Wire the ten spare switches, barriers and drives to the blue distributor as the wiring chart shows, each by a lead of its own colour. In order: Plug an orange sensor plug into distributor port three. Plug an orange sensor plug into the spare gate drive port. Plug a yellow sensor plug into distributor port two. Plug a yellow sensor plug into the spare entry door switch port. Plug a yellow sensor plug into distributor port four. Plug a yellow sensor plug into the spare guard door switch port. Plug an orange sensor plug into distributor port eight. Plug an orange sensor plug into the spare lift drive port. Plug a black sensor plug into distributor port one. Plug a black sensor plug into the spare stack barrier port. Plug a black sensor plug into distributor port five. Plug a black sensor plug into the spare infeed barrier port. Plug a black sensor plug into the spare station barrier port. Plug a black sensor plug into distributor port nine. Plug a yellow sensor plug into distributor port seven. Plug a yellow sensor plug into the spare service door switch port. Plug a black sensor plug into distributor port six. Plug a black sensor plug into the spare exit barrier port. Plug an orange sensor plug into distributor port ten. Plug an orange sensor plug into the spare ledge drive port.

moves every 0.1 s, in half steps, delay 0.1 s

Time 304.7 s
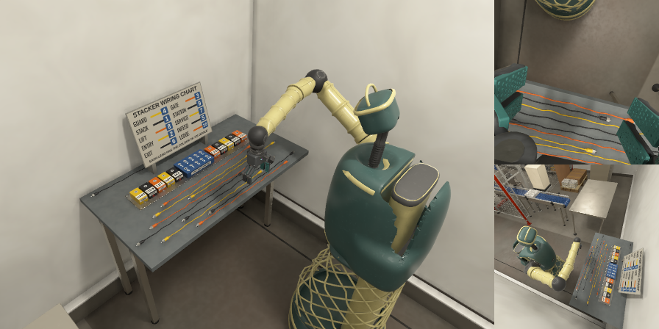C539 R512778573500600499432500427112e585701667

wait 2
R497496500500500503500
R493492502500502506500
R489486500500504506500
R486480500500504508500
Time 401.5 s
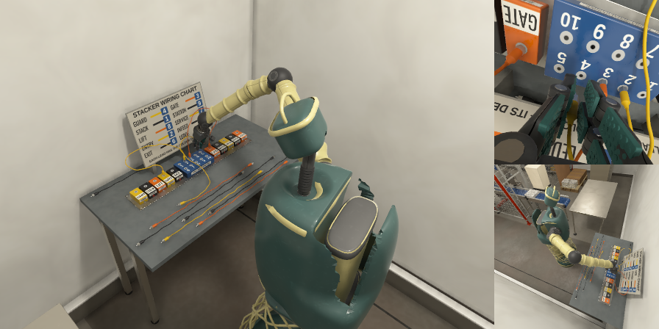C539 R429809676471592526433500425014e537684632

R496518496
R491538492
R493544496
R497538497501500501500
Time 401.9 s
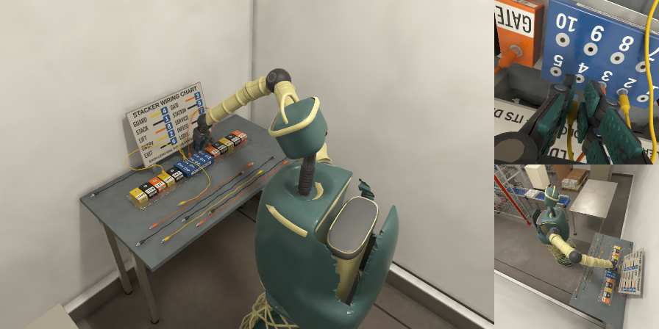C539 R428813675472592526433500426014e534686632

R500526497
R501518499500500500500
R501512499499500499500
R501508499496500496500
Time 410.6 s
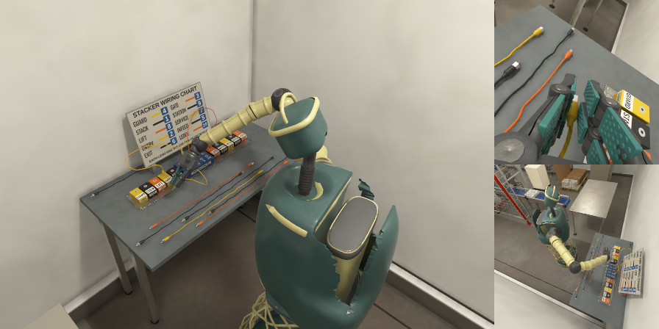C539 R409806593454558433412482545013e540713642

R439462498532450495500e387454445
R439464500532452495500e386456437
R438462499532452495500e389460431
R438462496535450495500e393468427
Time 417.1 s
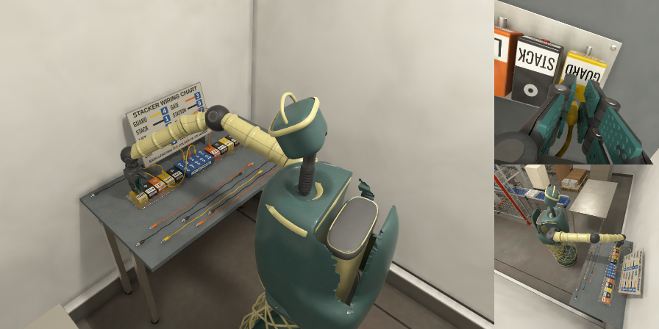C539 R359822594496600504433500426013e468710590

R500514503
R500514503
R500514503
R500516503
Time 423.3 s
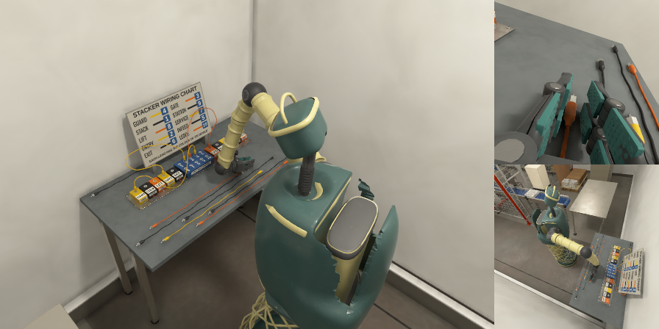C539 R505833667566537566571499430022e508700625

R500502500499500501479
hold
hold
hold
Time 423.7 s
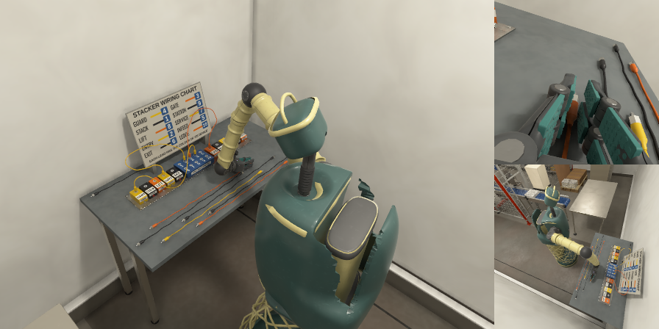C539 R504834667565537566571500430014e508700625

R501502499
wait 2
R494488492
R487470485
R475444477e507454487
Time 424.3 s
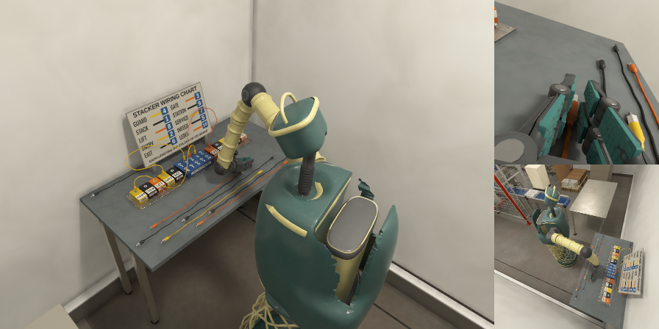C539 R504833667565537566571499430013e508699624

R462428470500504506500e515442487
R448424473496514521500e535434492
R436430481494522536500e558436503
R435442491493526545500
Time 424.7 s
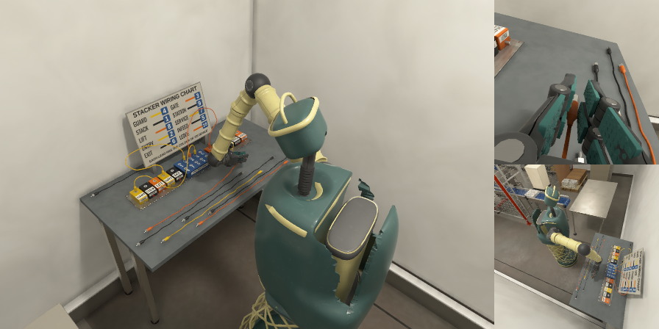C539 R494817661565546561567506426013e512687622

R439456498493528548500
R439462500492528550500
R439462500492528550500e577484523
R439460500492528550500e579490525
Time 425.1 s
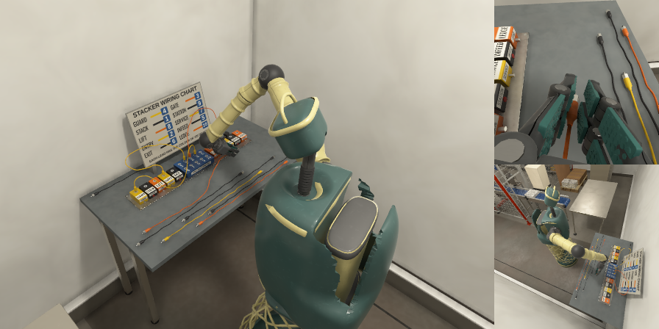C539 R482808660556568547548520414013e527678625

R439462500492528550500e573494522
R436462500492528550500
R438462499492528550500
R438460499492528550500
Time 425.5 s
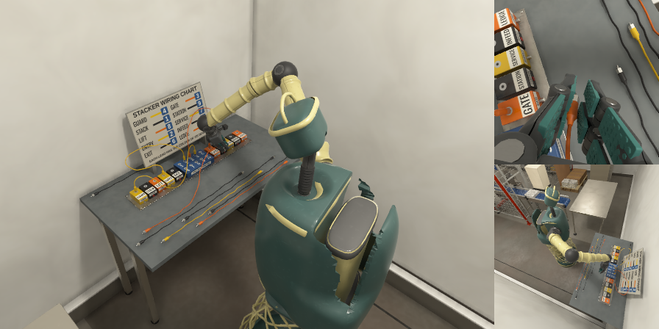C539 R466798659533589530516526405013e542676629

R438460499492528553500e567510519
R436462500492528553500e564514519
R438468502492528550500e554514515
R436480500493532548500e537516513
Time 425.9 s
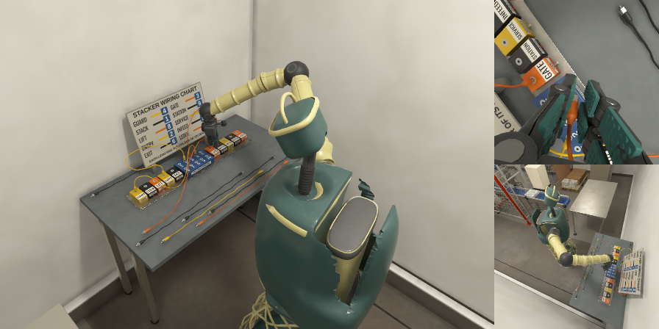C539 R452790659503598520486520403013e555677633

R438498499496536545500e523516511
R441530499497540541500e495520509
R445560500498542534500e468520505
R456576500499540524500e449520501
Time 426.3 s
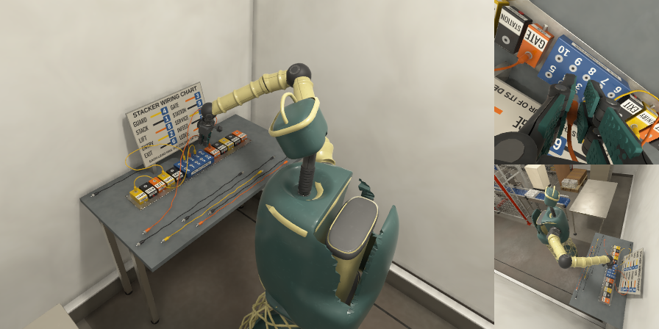C539 R441790659480596519459509409013e558680635

R467578500499536516500
R479564499499526510500
R487542499499516507500
R496520499499508504500
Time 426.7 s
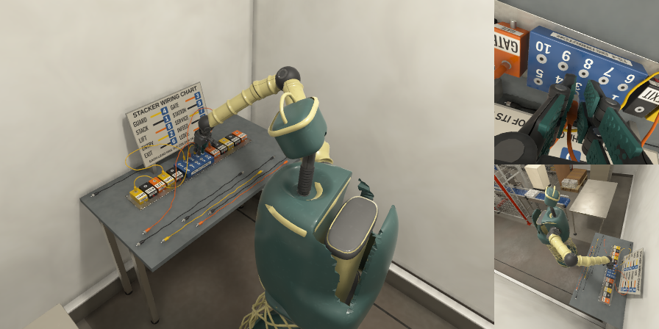C539 R432807660474593524435501424013e546684634

R499506499501504501500
hold
R499498499500500500500
hold
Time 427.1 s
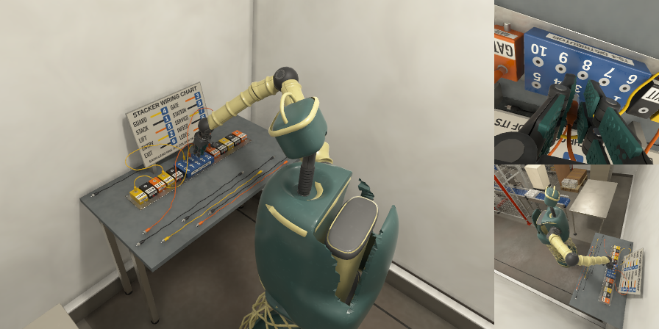C539 R432809659473593525433501426013e544684634

R501500499
R500504497
R494522495
R488540492e473520502
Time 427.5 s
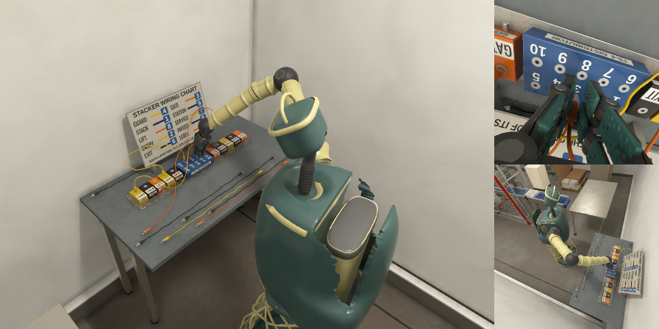C539 R432809659473593525433500426013e544684634

R493546493e476526505
R497538497
R501526499
R501516499
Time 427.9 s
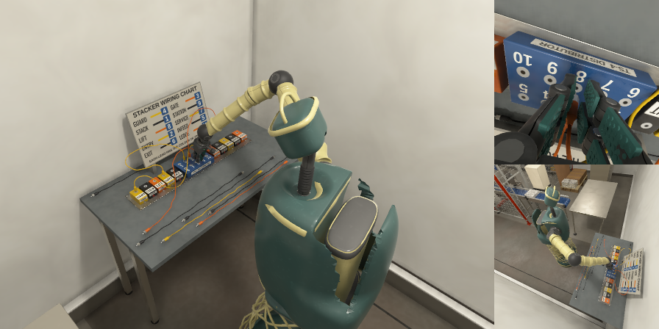C539 R431819659473593525433500426013e539689635

R500510497499500499500
R500508497497500497500
R501504499494500492500
R503504497488500486500
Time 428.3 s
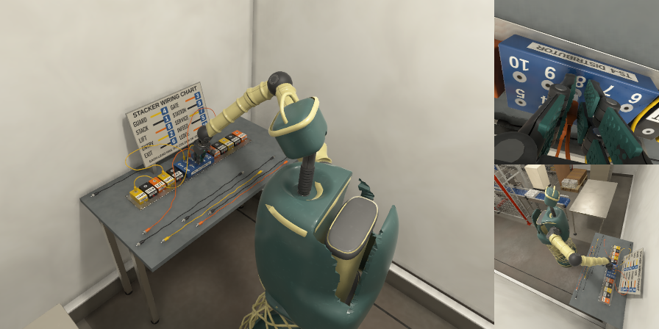C539 R431821658474594524433501426014e538690635

R504504496485500483500
R504504496483500484500
R506508497488500489500
R504512498
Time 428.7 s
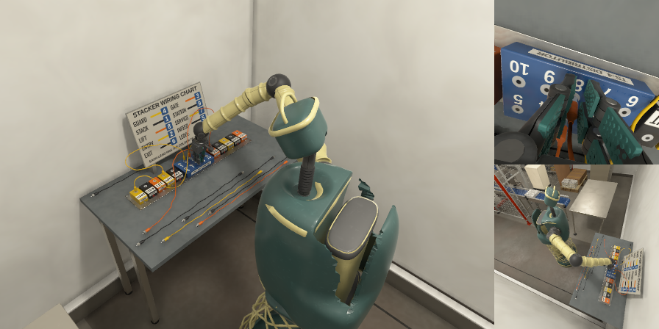C539 R431820658485598515433500426014e536694636

R503514500
R501516501
R500522503e497520506
R502524504
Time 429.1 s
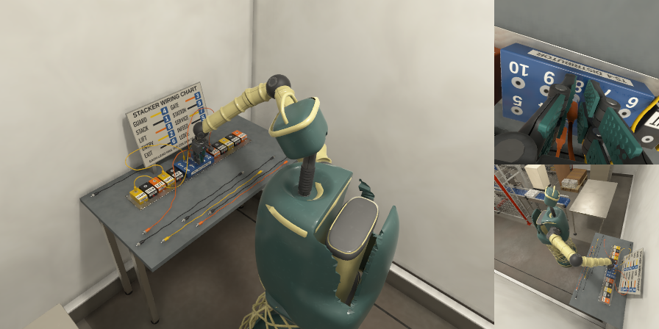C539 R431821658485598515433501426013e536694636

R503524503
hold
R503516500
hold
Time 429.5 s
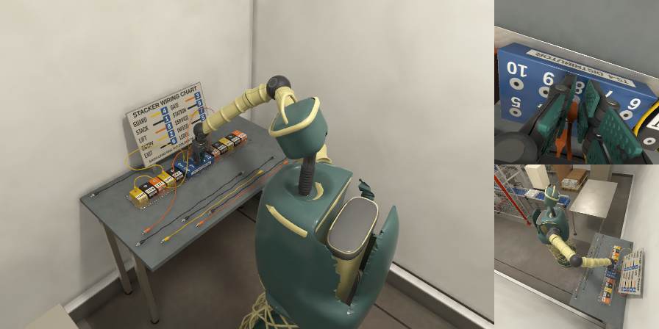C539 R431822658484598515433500426013e536696636

hold
R503508500
R503500500498502496510
R503500500498502496507
R503498500499500499500
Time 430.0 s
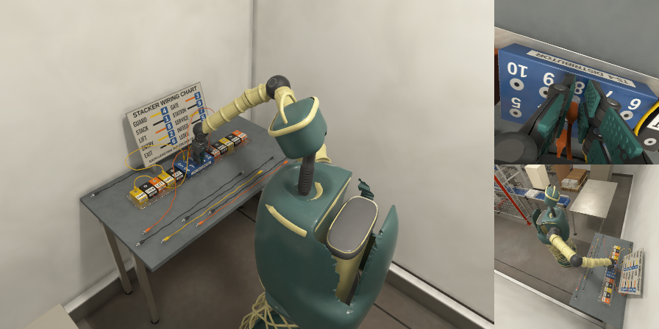C539 R431822659486598514433501426021e536696636

hold
R500494497
R500482497
R501462496
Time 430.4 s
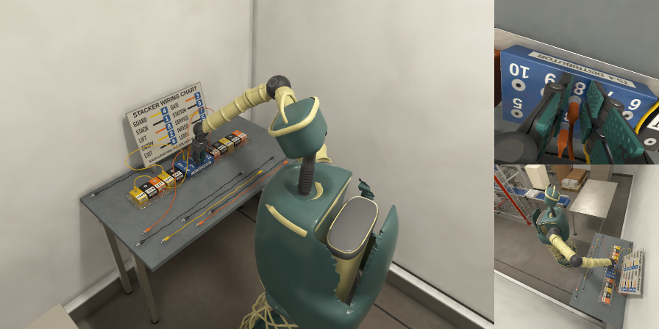C539 R431821658486598513433500426021e537696636

R504434493e525470496
R501414484496502502539e534464496
R487418452485512508500e535472498
R474432420474520514500e531486502
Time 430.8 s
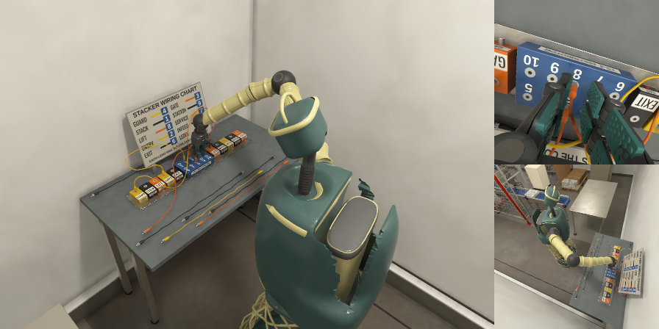C539 R431806656484598511431497427029e542689636

R463456396464526518500e526504508
R454472385458530521500e520516511
R454482382455530524500e517524514
R453484381455530524500e519528515
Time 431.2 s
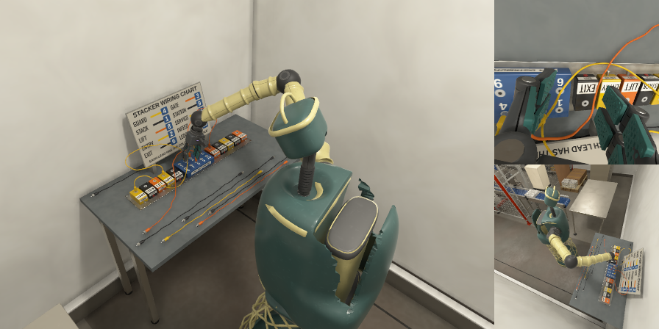C539 R423797633471595489421470447060e547688636

R453484381455532524500e512530514
R453484381455532524500e507532513
R454488380454532523500e498536511
R456496381452530518500e488538510
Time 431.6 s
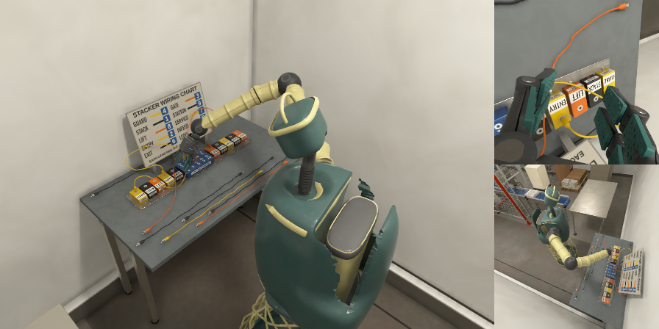C539 R413793607451582469419444481060e549693639

R457506385451530511500e475546509
R459520389449530504500
R460532396448526497500
R463542402447524492500
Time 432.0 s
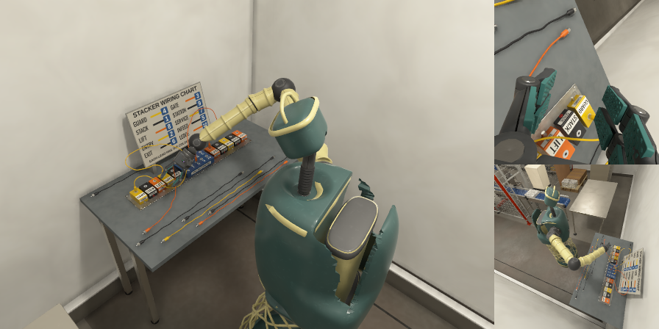C539 R404795582439565455422441521060e543701640

R468550409447522486500
R471556415447518483500
R472560419447516480500
R472562422447516480500
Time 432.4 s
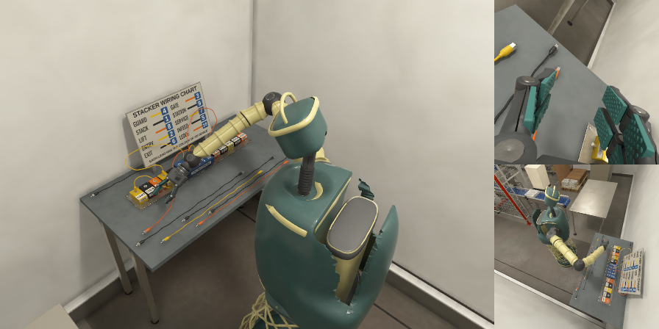C539 R398804565438554443422461549060e533720641

R475556430453514483500e480630495
R481548441461512486500e488616492
R487534455471510490500e490582490
R492522471481506493500e494558492
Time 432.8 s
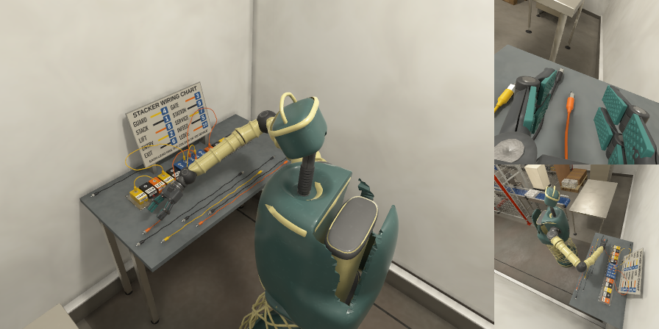C539 R393816551439542433424493565060e526745639

R494512486490504496500e498532496
Re501514499
hold
hold
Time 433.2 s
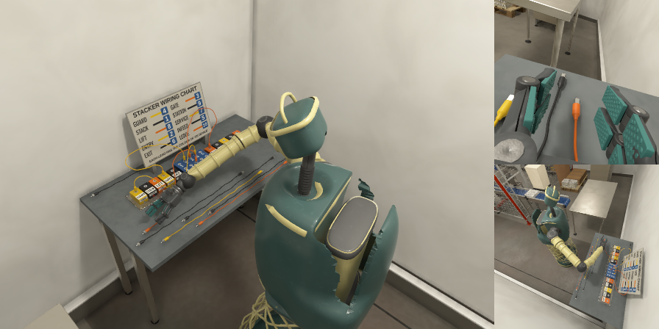C539 R391819547438538431426502567060e526752638

hold
hold
R494506495500498500462
R487514490500496500500
R476524485500494500500
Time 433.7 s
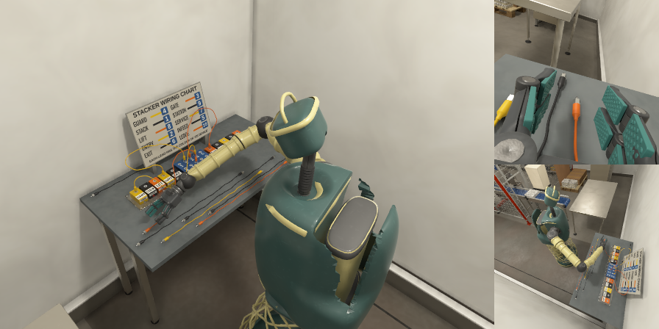C539 R391819547438538431426501567060e525753638

R468530484500492500500
R467532483500492500500
R471528484501494501500
R481526488501496501500
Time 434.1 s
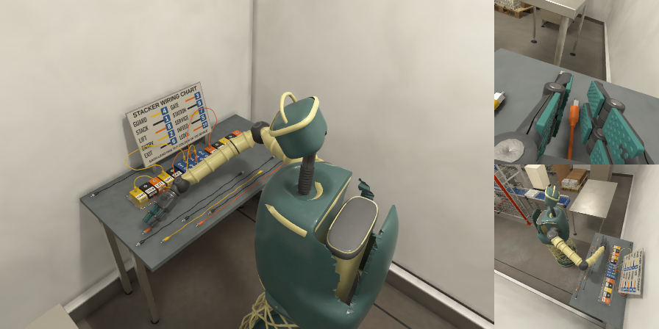C539 R385826543442538428422502563022e518759634

R493526493500498500500
R497522497
R499518499
R500510500
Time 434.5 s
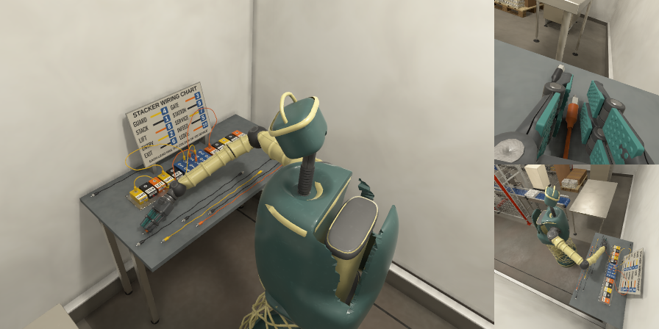C539 R382831542444538426421501561022e515763631

hold
R500504500
R500504500500500500478
hold
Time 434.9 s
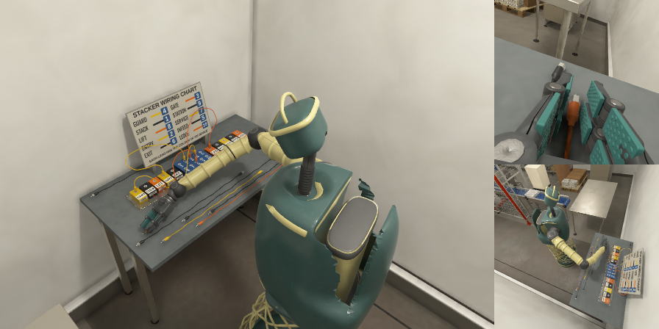C539 R382832542444538426421501561022e515764631

hold
hold
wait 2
R507488507
R513468515
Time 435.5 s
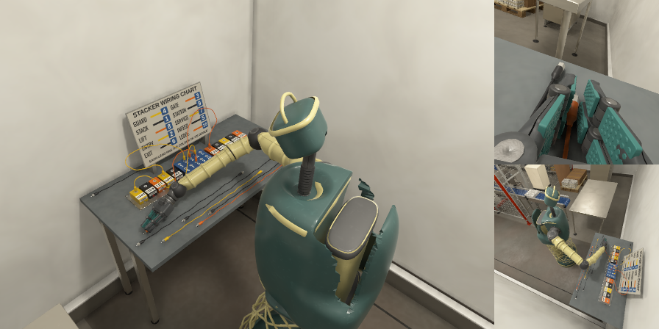C539 R382832542443537426421500561013e515765631

R519438529501498499500
R525420540506496500500e529426527
R516410550518488501500e516404521
R506410558530478501500
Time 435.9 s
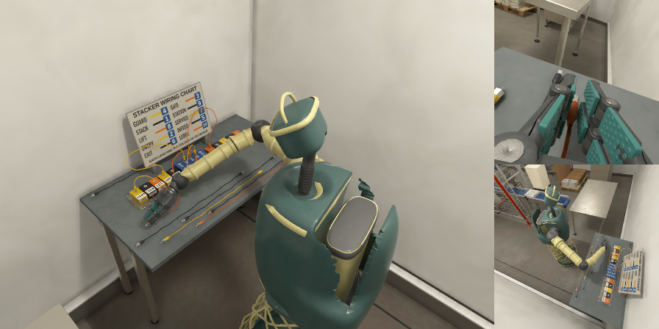C539 R386820548444539427420499560013e520754636

R498412561538472500500
R492414561545470502500
R489412561550468503500e472374477
R489410564550466503500
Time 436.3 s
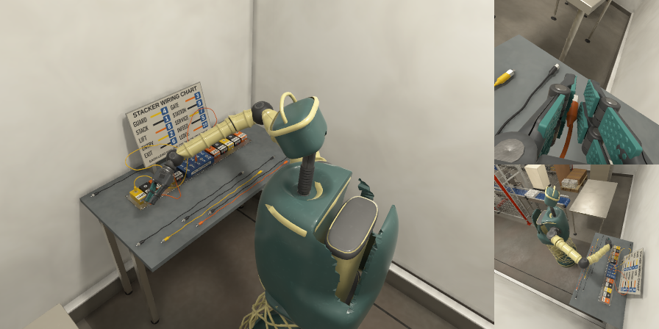C539 R386801561457557430411484542013e518726636

R488412565550466503500
R486410567551466501500
R488408565552466503500e476402458
R488408565552466503500e480414460
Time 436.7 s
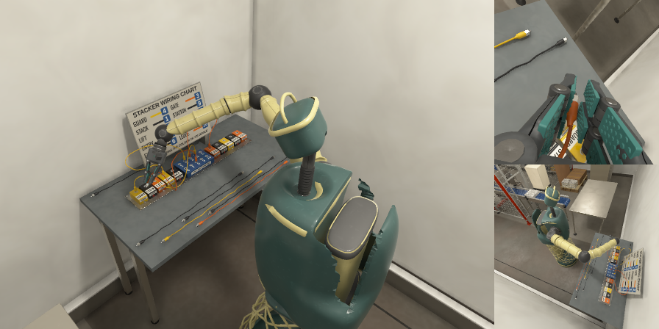C539 R384782575470579446405471510013e514703629

R488408565552466503500e480418457
R486408567552466503500
R486410567551466501500
R488408565551466501500e489432456
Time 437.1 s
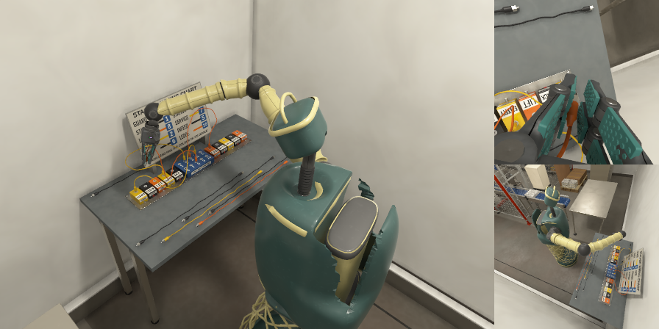C539 R382765588477592469407470478013e511685620

R486424570551466504500e493446463
R485446580551466504500e496456469
R486484588551466504500e495472479
R484524592550466503500e493492490
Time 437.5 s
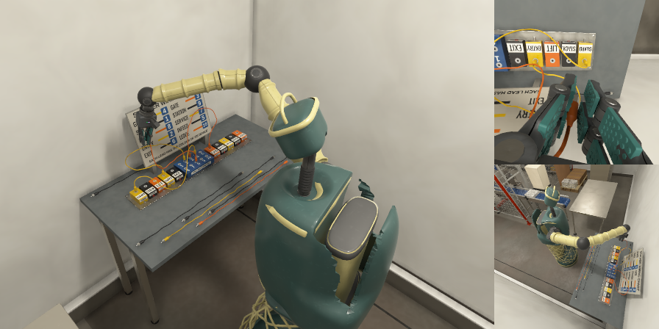C539 R379747605478597503420483442013e510673613

R489568572540476502500e490512502
R500604535523486502500e489526509
R507626507e486536512
R511630494e482542513
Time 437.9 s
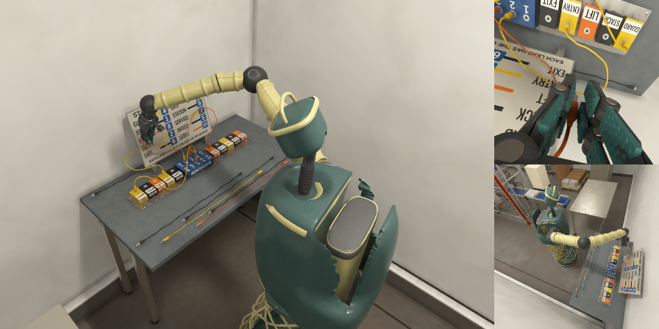C539 R377760620473593524432500427013e508675613

R510630490501500501500e478546512
R510632490e475548509
R511622491e475548506
R510604493e477542503
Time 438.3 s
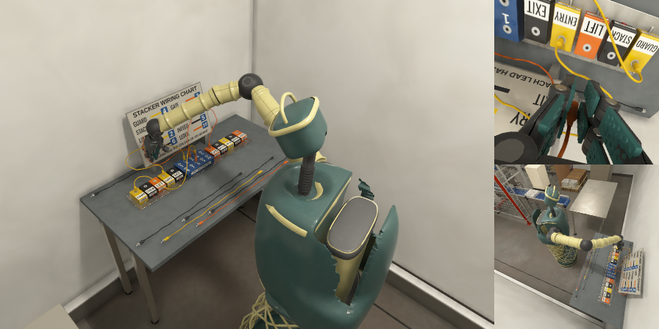C539 R379789619473593526432501426013e503685615

R507580493e482534502
R505554494e487524502
R503528497
R501510499
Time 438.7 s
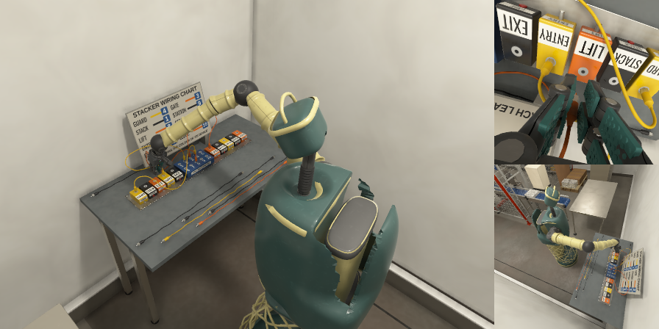C539 R380808617473593526432501426013e498693615

hold
hold
hold
hold
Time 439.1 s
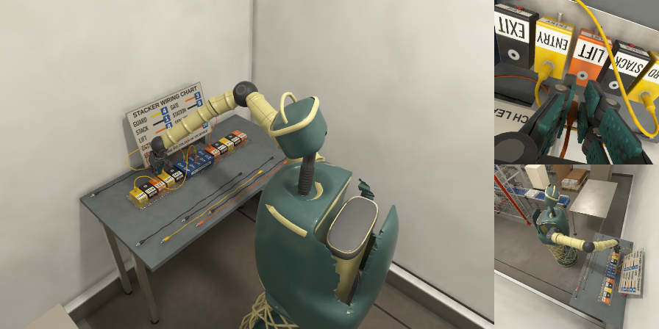C539 R380809617473593526432500426013e498694616

R494520495
R490540490
R490546493
R497538497e489524500
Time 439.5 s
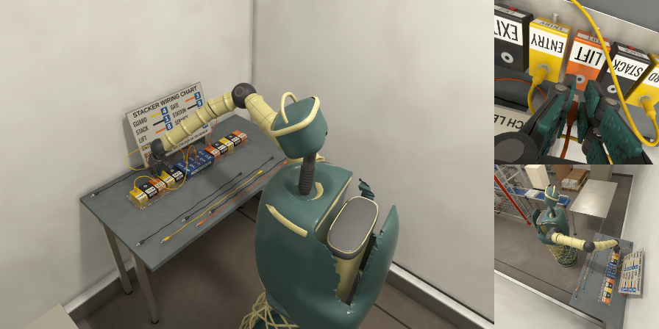C539 R379813616473593526432500426013e496696614

R503528500
R503518500
R501512499499498499500
R500508497496498496500
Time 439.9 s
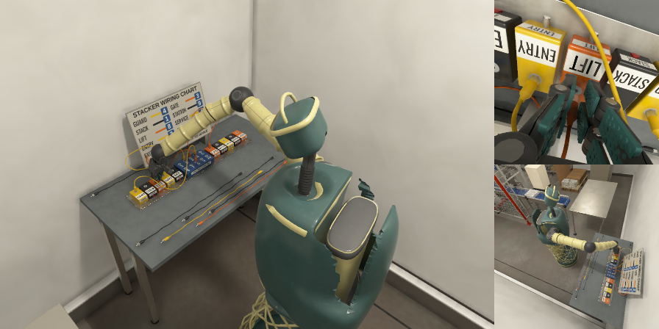C539 R379820616473593526432500426013e494700614

R500502497491500492500
R503502497488500486500
R503504497485500483500
R503504497484500482500
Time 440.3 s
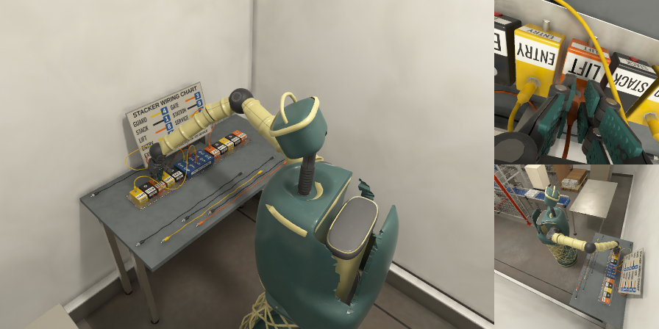C539 R379821616478595521433501426014e493703615

R503508497488500489500
R503512497
R504514498
R503516500
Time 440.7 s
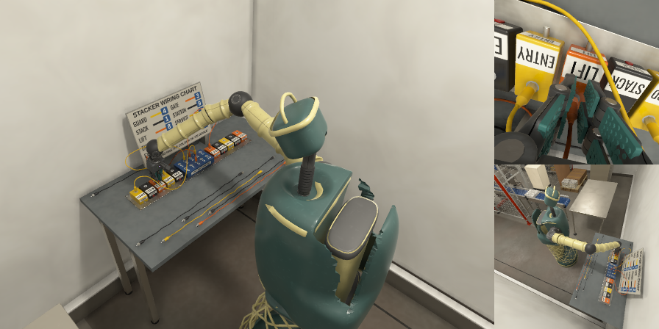C539 R379821616485598514433500426013e493706616

R501520501
R501522501e494522503
R501522501
hold
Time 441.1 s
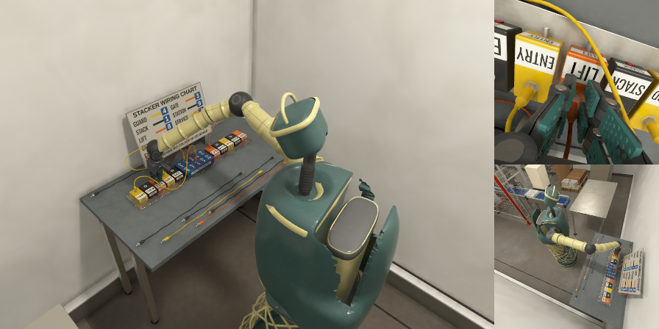C539 R379821616485598514433500426014e493707616

hold
R503508500
R501502499498500496510
R503500500498500496507
